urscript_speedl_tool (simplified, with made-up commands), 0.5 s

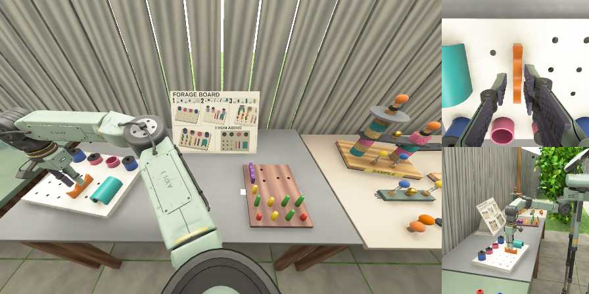R -536 471 332, 0 100 0, -98 0 18, 24. Base. Head 0 42. Camera 553, 0 67 74, 100 0 0

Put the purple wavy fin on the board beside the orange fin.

speedl(in_tool([-0.058, -0.194, -0.068, 0.01, 0.00, -0.05]), a=5)
rq_move(193)
set_base([0.000, 0.000, 0.000])
set_head([0.00, 0.00])
